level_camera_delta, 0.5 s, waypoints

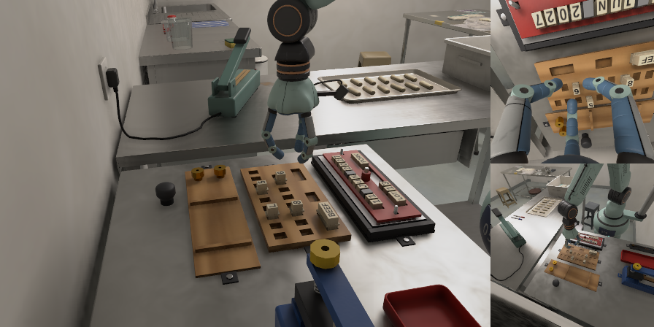R 84 346 713, 2 100 -1, -50 1 -87, 37, tips 0 -26 147, 24 14 147, -23 13 147. Base. Camera 420, -2 46 89, 100 3 0

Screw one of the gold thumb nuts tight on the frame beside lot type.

R375504530498413503500t500500500i500500500m500500500
